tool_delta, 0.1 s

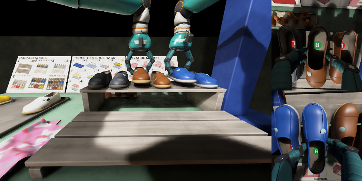R 191 27 450, 0 100 0, -100 0 -4, 48, tips 0 -33 146, 12 32 146, -12 31 146. L 18 28 452, 0 98 20, 100 -1 1, 48, tips 0 33 145, 12 -32 146, -12 -34 147. Base. Head 0 15. Camera 202, 0 26 97, 100 0 0

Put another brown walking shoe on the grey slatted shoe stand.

R500500515500500500485t500526492i500479495m500480494 L496500515500500500485t500474492i500520495m500521495 B500500500
